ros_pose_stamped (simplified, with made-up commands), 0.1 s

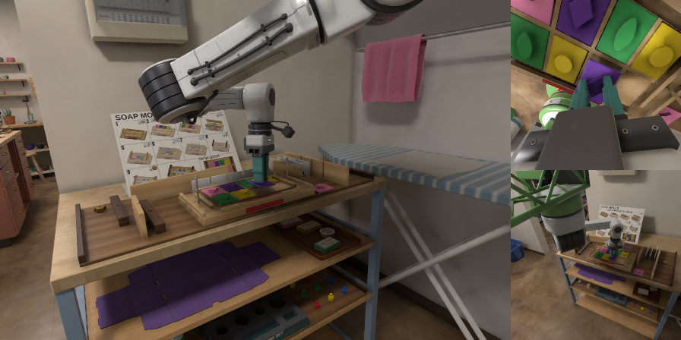R 720 -16 919, -6 8 -100, 59 -80 -10, 23. Base. Camera 25 407 1162, 83 -49 -26, -51 -86 -5
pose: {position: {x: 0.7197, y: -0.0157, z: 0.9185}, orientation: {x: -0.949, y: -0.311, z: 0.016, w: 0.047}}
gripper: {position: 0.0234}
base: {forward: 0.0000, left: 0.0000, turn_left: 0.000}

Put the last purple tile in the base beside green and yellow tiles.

pose: {position: {x: 0.7204, y: -0.0164, z: 0.9132}, orientation: {x: -0.949, y: -0.311, z: 0.016, w: 0.047}}
gripper: {position: 0.0000}
base: {forward: 0.0000, left: 0.0001, turn_left: 0.000}
